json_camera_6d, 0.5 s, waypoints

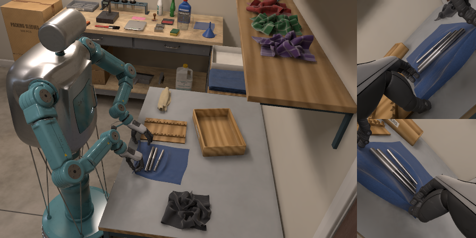R -212 239 1555, -5 80 60, 100 7 -2, 1, tips 16 39 123, 21 54 124, 4 55 124. L -194 126 1723, 12 82 56, -97 -2 23, 58, tips 14 -9 125, 21 -82 125, 4 -82 126. Base. Camera 1960, 6 -80 -59
{"right": {"position": [-0.212, 0.239, 1.555], "rotation": [0.057, -0.595, 0.802, 0.997, 0.073, -0.017], "gripper": 0.001, "thumb": [0.016, 0.039, 0.123], "index": [0.021, 0.054, 0.124], "middle": [0.004, 0.055, 0.124]}, "left": {"position": [-0.194, 0.126, 1.723], "rotation": [-0.193, 0.575, -0.795, -0.974, -0.016, 0.225], "gripper": 0.058, "thumb": [0.014, -0.009, 0.125], "index": [0.021, -0.082, 0.125], "middle": [0.004, -0.082, 0.126]}, "base": [0.000, 0.000, 0.000]}

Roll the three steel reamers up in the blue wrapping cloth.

{"right": {"position": [-0.213, 0.239, 1.556], "rotation": [0.057, -0.595, 0.802, 0.997, 0.073, -0.017], "gripper": 0.000, "thumb": [0.017, 0.049, 0.119], "index": [0.020, 0.046, 0.121], "middle": [0.004, 0.052, 0.123]}, "left": {"position": [-0.197, 0.128, 1.725], "rotation": [-0.194, 0.574, -0.795, -0.975, -0.022, 0.222], "gripper": 0.057, "thumb": [0.015, -0.010, 0.125], "index": [0.021, -0.083, 0.125], "middle": [0.004, -0.081, 0.125]}, "base": [0.000, 0.000, 0.000]}
